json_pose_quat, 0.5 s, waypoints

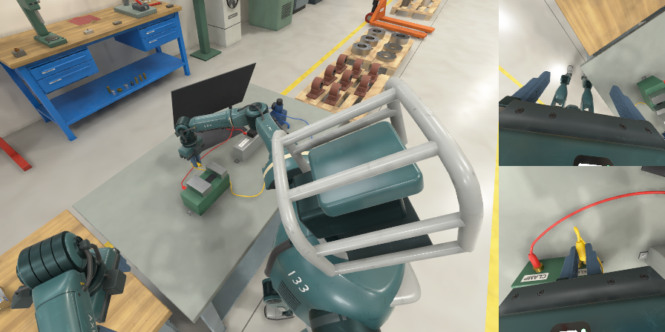R 379 -587 961, -8 5 -100, -60 -80 1, 14. L 476 30 1236, 0 0 -100, 0 -100 0, 110. Base. Camera 222 187 1777, -7 -66 -74, -99 12 -1
{"right": {"position": [0.379, -0.587, 0.961], "rotation": [0.012, -0.947, 0.318, 0.046], "gripper": 0.014}, "left": {"position": [0.476, 0.030, 1.236], "rotation": [0.000, -1.000, 0.000, 0.000], "gripper": 0.110}, "base": [0.000, 0.000, 0.000]}

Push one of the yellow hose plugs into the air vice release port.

{"right": {"position": [0.390, -0.583, 0.935], "rotation": [0.014, -0.932, 0.360, 0.043], "gripper": 0.000}}
